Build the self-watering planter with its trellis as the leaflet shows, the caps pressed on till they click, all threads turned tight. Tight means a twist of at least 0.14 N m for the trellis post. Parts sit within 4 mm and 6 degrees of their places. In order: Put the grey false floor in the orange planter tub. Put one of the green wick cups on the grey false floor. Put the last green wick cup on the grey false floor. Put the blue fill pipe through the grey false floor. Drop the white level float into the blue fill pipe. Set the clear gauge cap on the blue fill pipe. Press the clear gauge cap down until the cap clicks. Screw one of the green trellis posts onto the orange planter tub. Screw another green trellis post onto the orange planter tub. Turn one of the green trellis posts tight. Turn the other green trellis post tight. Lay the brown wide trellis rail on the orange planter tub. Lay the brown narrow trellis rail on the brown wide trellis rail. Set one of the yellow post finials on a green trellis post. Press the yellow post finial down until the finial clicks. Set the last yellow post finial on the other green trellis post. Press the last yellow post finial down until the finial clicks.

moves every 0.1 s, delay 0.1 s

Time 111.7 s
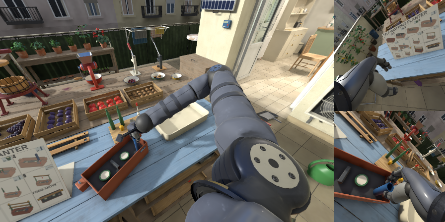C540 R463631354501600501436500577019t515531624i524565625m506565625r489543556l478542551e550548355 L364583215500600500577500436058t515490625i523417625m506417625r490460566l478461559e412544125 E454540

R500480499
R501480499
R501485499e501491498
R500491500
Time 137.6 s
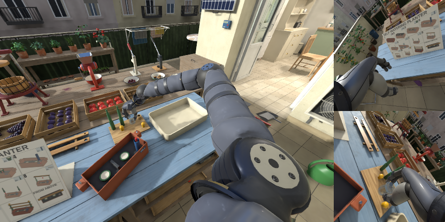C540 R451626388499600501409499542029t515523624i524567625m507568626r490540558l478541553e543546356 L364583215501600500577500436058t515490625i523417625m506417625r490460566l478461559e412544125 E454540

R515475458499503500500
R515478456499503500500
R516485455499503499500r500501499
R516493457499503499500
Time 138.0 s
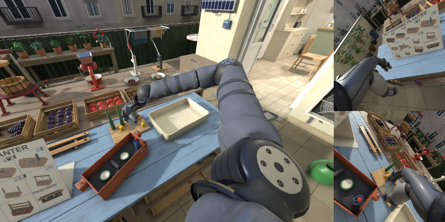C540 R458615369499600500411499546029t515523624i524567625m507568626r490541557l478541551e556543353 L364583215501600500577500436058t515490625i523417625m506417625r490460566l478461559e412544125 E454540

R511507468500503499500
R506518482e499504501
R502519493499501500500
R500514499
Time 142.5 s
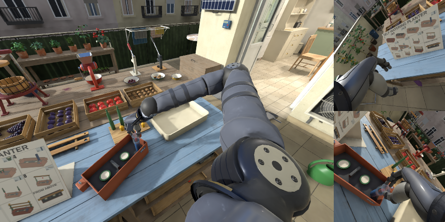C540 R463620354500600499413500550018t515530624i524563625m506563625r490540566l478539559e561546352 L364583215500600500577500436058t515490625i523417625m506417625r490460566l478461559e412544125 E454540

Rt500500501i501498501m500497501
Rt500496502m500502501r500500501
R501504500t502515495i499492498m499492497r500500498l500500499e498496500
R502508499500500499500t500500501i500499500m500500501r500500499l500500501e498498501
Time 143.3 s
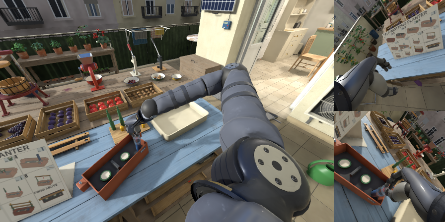C540 R463622354500600499413501550000t516539623i523554623m506555623r490540566l479539559e560546353 L364584216500600500577500436058t515490625i523417625m506417625r490460566l478461559e412544126 E454540

R507521500t499492502i501509503
Rt499491502i502510503m500508503
R504517503t499491502i502511504m500508504
R501511504499501498500t499487502i502515504m500512504
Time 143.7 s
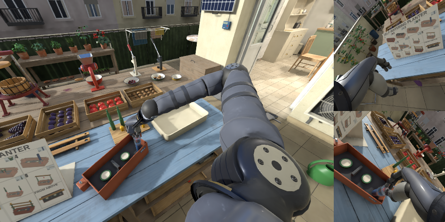C540 R464622353500600499413501550001t515539623i523554623m506555623r490540566l479539560e560547354 L364584216500600500577500436058t515490625i523417625m506417625r490460566l478461559e412544126 E454540

R499505505500501500500t499486502i502517504m501513504
R499500504500500500500t500493501i502515503m500510503
R499494502500500500500t501502500i502510502
R499489500t501505499i501504501m500502501
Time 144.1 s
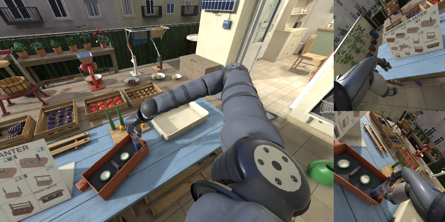C540 R463621354500600500414500550027t514526625i524568627m507567627r490540566l479539560e561546352 L364584215500600500577500436058t515490625i523417625m506417625r490460566l478461559e412544125 E454540

R500489499i499493499m500496499
Ri499491498m500494498
Rt500501500i499492498m500494498
hold
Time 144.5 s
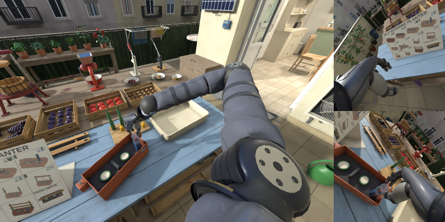C540 R463617354500600500414500550020t515530624i524566627m506566626r490540566l479539560e561545352 L364584215500600500577500436058t515490625i523417625m506417625r490460566l478461559e412544125 E454540

hold
hold
R500500500
hold
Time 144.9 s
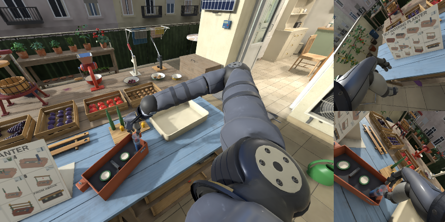C540 R463618354500600500414500550017t515531624i524563626m506563625r490540566l479539560e561545352 L364584215500600500577500436058t515490625i523417625m506417625r490460566l478461559e412544125 E454540

hold
hold
hold
hold
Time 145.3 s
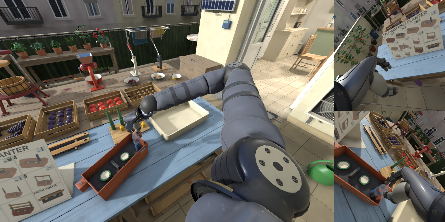C540 R463618354500600500414500550017t515531624i524563626m506563625r490540566l479539560e561545352 L364584215500600500577500436058t515490625i523417625m506417625r490460566l478461559e412544125 E454540

hold
hold
R492498507500501500500t500496500i500504500m500504500
R482495516500503500500t500491500i500509500m500509500e482494504
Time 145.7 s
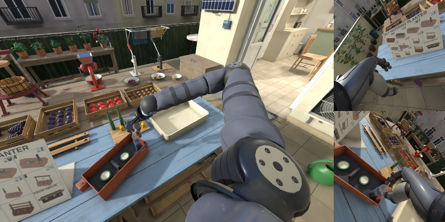C540 R463618354500600500414500550017t515531624i524563626m506563625r490540566l479539560e561545352 L364584215500600500577500436058t515490625i523417625m506417625r490460566l478461559e413544125 E454540

R471493525500505500500t500492500i500508500e471490505
R464491532500507500500e464490505
R461489535500507500500e460493504
R460489535500507500500e459494502
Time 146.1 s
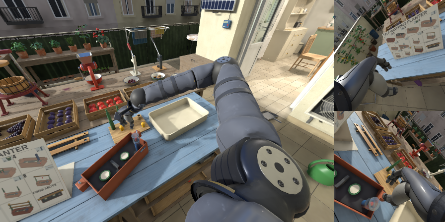C540 R452614365500600499417501556033t515523624i524571626m506571625r490540566l479539560e549541354 L364583215500600500577500436058t515490625i523417625m506417625r490460566l478461559e412544125 E454540

R461489535501507500500e458497500
R461489535501507501500e457499498
R460492535501508501500e456501495
R459494536501508500500
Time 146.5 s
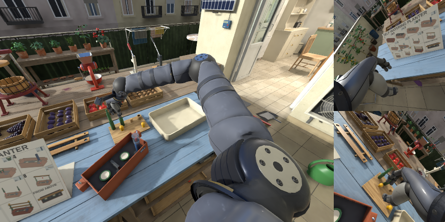C540 R434609380500600499424501565034t515522624i524571626m506572625r490540566l479539560e531540355 L364583215500600500577500436058t515490625i523417625m506417625r490460566l478461559e412544125 E454540

R460499536500507500500
R462506535501507500500
R470515527501506500500
R480521518501505501500
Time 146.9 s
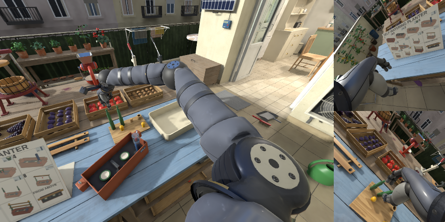C540 R417608397500600499432501573034t515522624i524571626m506572625r490540566l479539560e508545350 L364583215500600500577500436058t515490625i523417625m506417625r490460566l478461559e412544125 E454540

R491520510501504501500
R498515504
R500510501
R500506500
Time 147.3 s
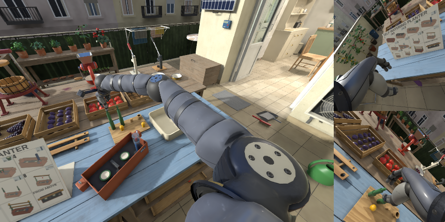C540 R412616402500600499436500577034t515522624i524571626m506572625r490540566l479539560e498553346 L364583215500600500577500436058t515490625i523417625m506417625r490460566l478461559e413544125 E454540

hold
hold
hold
hold
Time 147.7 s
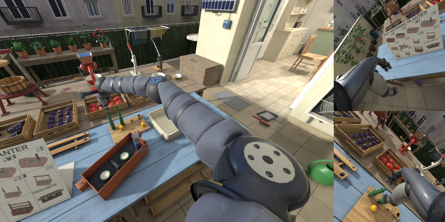C540 R411618402500600500436500577034t515522624i524571626m506572625r490540566l479539560e497554346 L364583215500600500577500436058t515490625i523417625m506417625r490460566l478461559e412544125 E454540

hold
R501509501
R501518501501501500500e496506498
R501520500
R501518500t500505500i500495500m500496500
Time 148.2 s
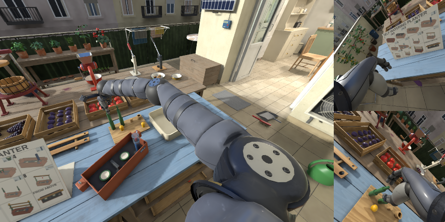C540 R412623402500600501436499577034t515522624i524571626m506572625r490540566l479539560e496556345 L364583215500600500577500436058t515490625i523417625m506417625r490460566l478461559e412544125 E454540

R501517500t500506500m500495500
R500514500i500494500m500495500
R500508500t500505500i500494500m500495500
R500503500t500504500i500494500m500495500
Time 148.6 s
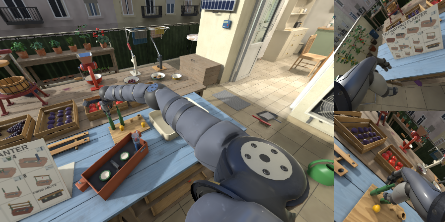C540 R412630402500600500436500577023t515528624i524565626m506566625r490540566l479539560e495560344 L364583215500600500577500436058t515490625i523417625m506417625r490460566l478461559e412544125 E454540

Rt500504500i500494500m500495500
Rt500504500i500494500m500495500
Rt500505500i500494500m500495500
Rt500500499i499499500m500495500
